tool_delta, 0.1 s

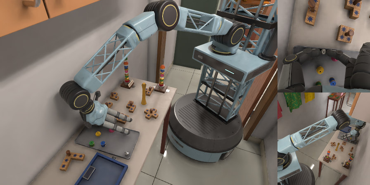R -171 653 558, 22 93 30, 96 -14 -25, 16, tips 0 -21 158, 30 122 160, 0 18 160, -30 125 157. Base. Camera 1357, -1 63 77, 100 1 0

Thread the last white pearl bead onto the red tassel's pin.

R500500500500500500490t500505500i500503497m500496500r500500501 B500500500
